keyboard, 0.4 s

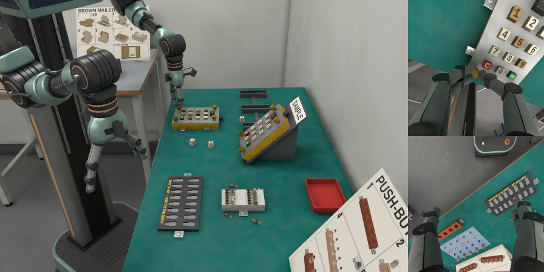R -219 477 628, 0 100 0, 61 0 80, 126, tips 0 -75 146, 12 74 147, -12 74 147. L -127 623 1227, 0 100 0, 32 0 -95, 6, tips 0 12 145, 12 -9 146, -12 -12 147. Base. Camera 679, -2 54 84, 100 4 0

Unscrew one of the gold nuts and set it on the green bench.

L> q3 x6 thumb 0 3 1 index 0 -1 1 middle 0 -2 0
